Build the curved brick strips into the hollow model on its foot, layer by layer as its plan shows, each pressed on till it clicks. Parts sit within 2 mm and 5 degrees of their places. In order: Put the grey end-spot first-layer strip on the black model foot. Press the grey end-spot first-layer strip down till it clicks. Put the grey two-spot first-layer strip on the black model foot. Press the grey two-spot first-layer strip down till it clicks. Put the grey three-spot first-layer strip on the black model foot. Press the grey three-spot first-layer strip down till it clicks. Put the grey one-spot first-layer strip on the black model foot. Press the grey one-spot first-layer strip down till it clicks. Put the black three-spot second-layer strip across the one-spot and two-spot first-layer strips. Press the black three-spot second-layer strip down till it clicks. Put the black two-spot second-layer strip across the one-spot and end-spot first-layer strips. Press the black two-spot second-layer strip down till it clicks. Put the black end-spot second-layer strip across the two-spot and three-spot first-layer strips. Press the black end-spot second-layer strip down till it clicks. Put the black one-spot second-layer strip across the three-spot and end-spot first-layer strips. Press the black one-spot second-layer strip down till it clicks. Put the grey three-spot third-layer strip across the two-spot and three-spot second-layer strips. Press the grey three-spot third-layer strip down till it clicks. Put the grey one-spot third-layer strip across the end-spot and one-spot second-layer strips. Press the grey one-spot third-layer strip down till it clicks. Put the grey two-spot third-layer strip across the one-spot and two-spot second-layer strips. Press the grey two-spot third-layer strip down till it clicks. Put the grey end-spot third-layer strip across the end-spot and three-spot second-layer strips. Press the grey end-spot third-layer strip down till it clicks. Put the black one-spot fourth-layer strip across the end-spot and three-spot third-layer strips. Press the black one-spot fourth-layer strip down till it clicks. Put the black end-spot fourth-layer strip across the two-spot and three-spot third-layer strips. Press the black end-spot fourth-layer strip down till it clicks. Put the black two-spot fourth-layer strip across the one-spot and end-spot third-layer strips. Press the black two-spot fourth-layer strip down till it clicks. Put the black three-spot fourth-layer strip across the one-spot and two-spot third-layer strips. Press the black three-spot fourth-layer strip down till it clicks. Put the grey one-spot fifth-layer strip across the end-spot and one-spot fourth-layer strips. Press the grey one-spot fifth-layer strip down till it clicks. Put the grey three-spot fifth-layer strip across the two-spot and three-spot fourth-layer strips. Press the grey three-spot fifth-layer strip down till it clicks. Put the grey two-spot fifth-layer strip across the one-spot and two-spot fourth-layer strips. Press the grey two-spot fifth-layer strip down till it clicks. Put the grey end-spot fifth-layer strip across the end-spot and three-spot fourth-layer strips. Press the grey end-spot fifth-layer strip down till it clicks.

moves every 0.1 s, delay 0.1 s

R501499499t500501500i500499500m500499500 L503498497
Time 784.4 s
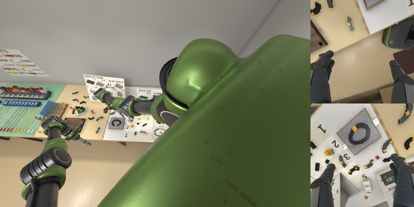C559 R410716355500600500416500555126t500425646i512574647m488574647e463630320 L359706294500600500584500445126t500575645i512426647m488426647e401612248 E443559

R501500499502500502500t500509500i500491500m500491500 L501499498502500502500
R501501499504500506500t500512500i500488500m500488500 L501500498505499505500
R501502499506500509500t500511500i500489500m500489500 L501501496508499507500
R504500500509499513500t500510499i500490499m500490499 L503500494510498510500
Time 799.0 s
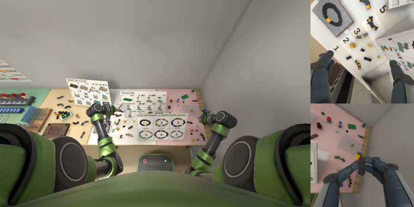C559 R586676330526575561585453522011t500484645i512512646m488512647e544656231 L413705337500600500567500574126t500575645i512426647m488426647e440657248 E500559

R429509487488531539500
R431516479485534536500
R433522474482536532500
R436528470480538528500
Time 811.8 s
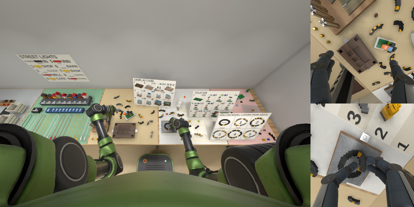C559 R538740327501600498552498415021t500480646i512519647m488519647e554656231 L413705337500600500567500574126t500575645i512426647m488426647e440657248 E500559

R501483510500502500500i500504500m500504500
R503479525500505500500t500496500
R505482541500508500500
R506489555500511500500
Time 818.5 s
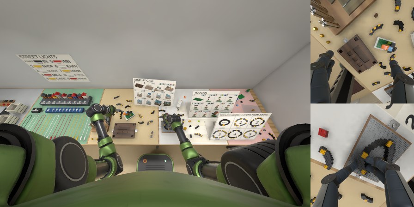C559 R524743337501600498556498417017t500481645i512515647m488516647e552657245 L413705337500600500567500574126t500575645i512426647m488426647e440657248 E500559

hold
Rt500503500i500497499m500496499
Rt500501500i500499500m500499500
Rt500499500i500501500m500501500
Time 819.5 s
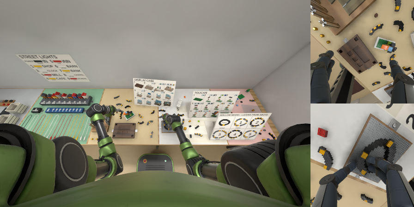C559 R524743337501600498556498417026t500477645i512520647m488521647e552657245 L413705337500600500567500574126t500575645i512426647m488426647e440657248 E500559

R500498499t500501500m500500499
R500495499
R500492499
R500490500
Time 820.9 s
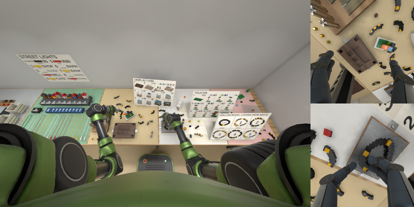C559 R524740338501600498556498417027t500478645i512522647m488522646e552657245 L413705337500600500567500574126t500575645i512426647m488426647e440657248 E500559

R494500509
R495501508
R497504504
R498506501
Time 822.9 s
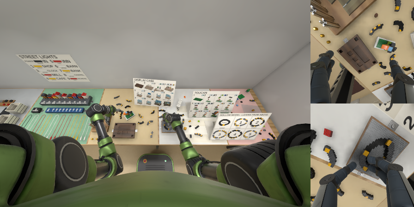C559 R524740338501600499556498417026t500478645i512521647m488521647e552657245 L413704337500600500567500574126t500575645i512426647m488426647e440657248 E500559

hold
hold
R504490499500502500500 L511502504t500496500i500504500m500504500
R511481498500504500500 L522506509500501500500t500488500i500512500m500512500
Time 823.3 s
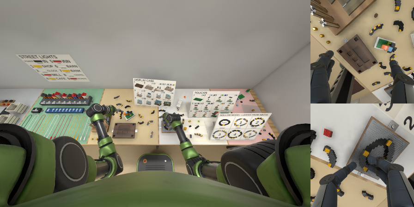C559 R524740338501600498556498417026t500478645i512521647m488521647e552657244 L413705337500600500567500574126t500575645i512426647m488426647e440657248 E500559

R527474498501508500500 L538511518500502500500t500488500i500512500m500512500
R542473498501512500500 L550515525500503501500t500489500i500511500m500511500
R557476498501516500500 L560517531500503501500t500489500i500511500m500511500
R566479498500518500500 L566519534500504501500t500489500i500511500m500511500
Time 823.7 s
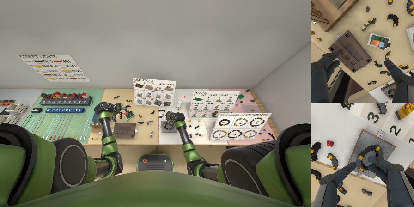C559 R533732338501600499548499412026t500478645i512521647m488521647e553657241 L425708344500600499569501572104t500561646i512440647m488440647e441657249 E500559

R571482497500519500500 L569521535500504500500t500489500i500511500m500511500
R573483497500520499500 L569524534500504500500t500489500i500511500m500511500
R573483497501520499500 L562535530t500489500i500511500m500511500
R572483497501519499500 L551547525501503500500t500489500i500511500m500511500
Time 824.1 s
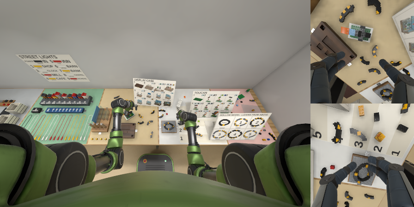C559 R555726337500600499528499404026t500478645i512521647m488521647e552657236 L447716355498600498572502569077t500548646i512453647m488453647e441656256 E500559

R565485497500517500500 L533555515501503499500t500489500i500512500m500512500
R556486498500515499500 L518554508501503499500t500488500i500512500m500512500
R543489498500512499500 L506545502t500488500i500512500m500512500
R531492498500508499500 L501534500501502500500t500488500i500512500m500512500
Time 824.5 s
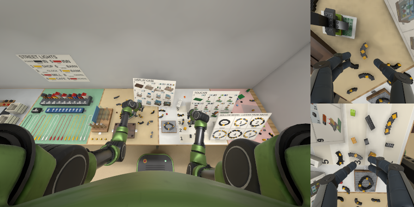C559 R576721337499600500509500400026t500478645i512521647m488521647e550657237 L458733360498600498574502567050t500534646i512467647m488467647e442655265 E500559

R518495498500505499500 L499520498t500496499i500503499m500503499
Lt500485495i500511497m500511497
R503499499 L500502498500500500500t500496499i500503499m500503499
L500500499t500487496i500510498m500510498
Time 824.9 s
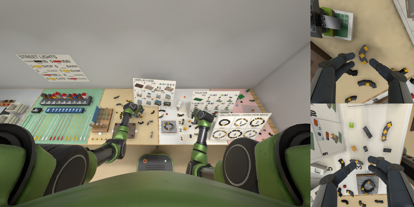C559 R582719336500600500503500400026t500478645i512521647m488521647e550657239 L458740360498600499575502566027t500521644i512477645m488477645e443654268 E500559

Lt500502502i500500501m500500501
Lt500496500i500504500m500504500
L499503500t500505503i500498502m500498502
L499510500t500495498i500505499m500505499
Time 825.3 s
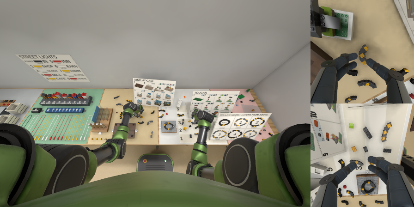C559 R582720336500600500503500400026t500478645i512521647m488521647e550657239 L458740360498600498575502566019t500518644i512481646m488481646e443654268 E500559

L499517500t500504501i500498501m500498501
L499519499t500503501
L499517499i500497501m500497501
L499514499
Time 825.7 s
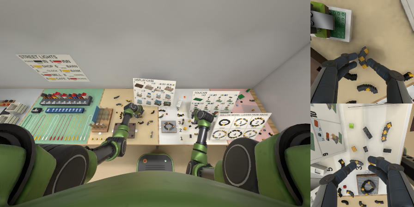C559 R582720336500600500503500400026t500478645i512521647m488521647e550657239 L458745361498600498575502566023t500520645i512480646m488480646e443653271 E500559

L500510499
hold
hold
hold
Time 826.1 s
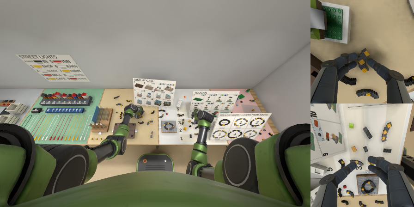C559 R582720336500600500503500400026t500478645i512521647m488521647e550657239 L457748361498600499575502566024t500521645i512480647m488480647e443652273 E500559

hold
Lt500496500i500505500m500505500
hold
Lt500496500i500505500m500505500
Lt500495500i500505500m500505500
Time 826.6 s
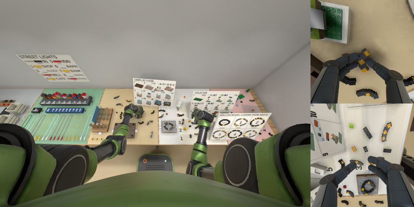C559 R582720336500600500503500400026t500478645i512521647m488521647e550657239 L458748361499600499575502566018t500518645i512484647m488484647e443652273 E500559

Lt500495500i500505500m500505500
Lt500498500i500505500m500505500
Lt500498499i500502499m500502499
Lt500495498i500503498m500503498
L499502498
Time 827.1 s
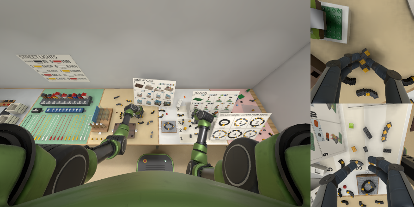C559 R582720337500600500503500400026t500478645i512521647m488521647e550657239 L458748361499600499575502566013t500517646i512487647m488487647e443652273 E500559

L499504498t500494498i500503499m500503499
L499505498
hold
hold
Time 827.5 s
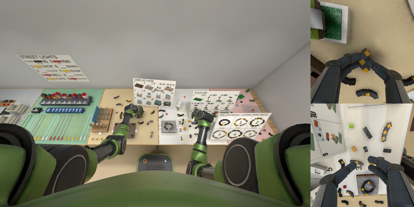C559 R582720337500600500503500400026t500478645i512521647m488521647e550657239 L458748361499600499575502566013t500516645i512486647m488486647e443652273 E500559

hold
R506499491 L498493498
R513499479500501500500 L498480498
R524499464 L499461498
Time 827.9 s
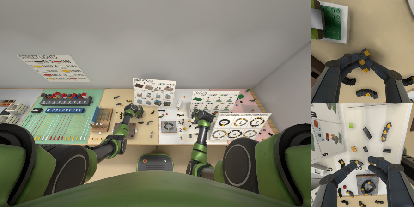C559 R583720336500600500503500400026t500478645i512521647m488521647e550657239 L457748361499600499575502566013t500516645i512486647m488486647e443652274 E500559

R532499451500502500500 L499444498500499500500
R540499441500503500500 L498433496500498500500
R544499436500503500500 L493429494500497500500
R546500434500503500500 L479437486
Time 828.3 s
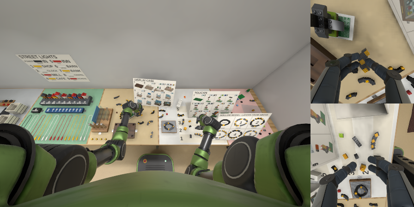C559 R592719322500600500501500400026t500478645i512521647m488521647e545656233 L457733360499600499575502566013t500516645i512486647m488486647e443654266 E500559

R546500433500503500500 L463452475500497500500
R546500433499503499500 L448471465
R545500434499503499500 L440486460500497500500
R541499439 L436495457500497500500t500496499i500505498m500505498
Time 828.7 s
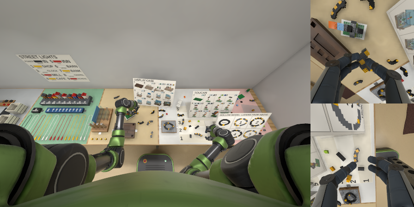C559 R607719301499600501498501400026t500478645i512521647m488521647e537655233 L448716355499600500573501569013t500516645i512486647m488486647e441656256 E500559

R536499447499502500500 L435498456
R528500459 L435499455500498500500
R520500471499501500500 L435501456500498500500
R512500483 L435504456500497500500
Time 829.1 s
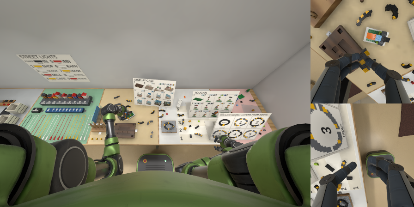C559 R619719284499600501495501400026t500478645i512521647m488521647e537656239 L427714341500600500571500571013t500516645i512487646m488487646e441657246 E500559

L438510458500497500500
L449520465
L463529474500498500500
R500500499 L478532485
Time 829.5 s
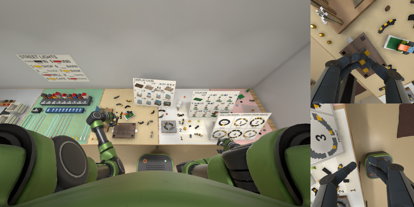C559 R622719279500600501495501400026t500478645i512521647m488521647e538656241 L407717328500600501568499573013t500516645i512487646m488487646e443657243 E500559

L489528492
L496518497
hold
L499502499
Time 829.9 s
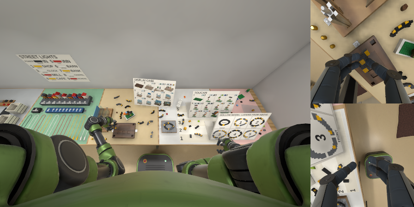C559 R622719279500600500495500400026t500478645i512521647m488521647e539656240 L402726324501600500568499574013t500516645i512487646m488487646e442657244 E500559

hold
hold
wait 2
B500496500
B500489500
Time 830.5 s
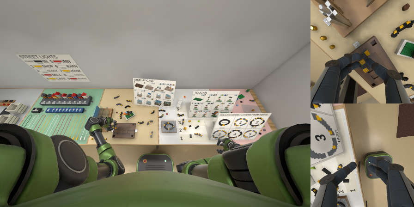C559 R622719279500600500495500400026t500478645i512521647m488521647e539656241 L401727324500600500568500574013t500516645i512487646m488487646e442657244 E500559

B500480500
B500471500
B500463500
L504498499 B501456500
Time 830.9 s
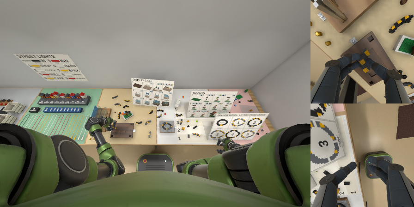C559 R624719279500600500495500400026t500478645i512521647m488521647e541656241 L403727324501600500568499574013t500516645i512487646m488487646e444657244 E500559

B501450500
B501445500
B500440499
B500435499
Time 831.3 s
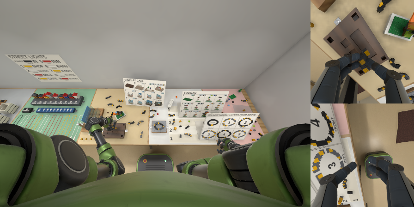C559 R623719279500600500495500400026t500478645i512521647m488521647e539656240 L402727324500600500568500574013t500516645i512487646m488487646e443657244 E500559

B500432500
Li500503499m500503499 B501430500
B501429500
B501428500
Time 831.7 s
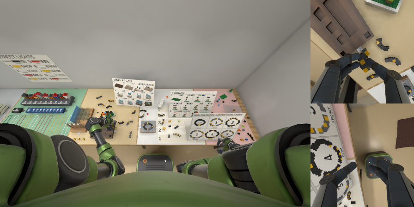C559 R623719279500600500495500400026t500478645i512521647m488521647e539656241 L401727324500600500568500574013t500516645i512487646m488487646e442657244 E500559

B500430500
B500432499
B500435499
B501438500
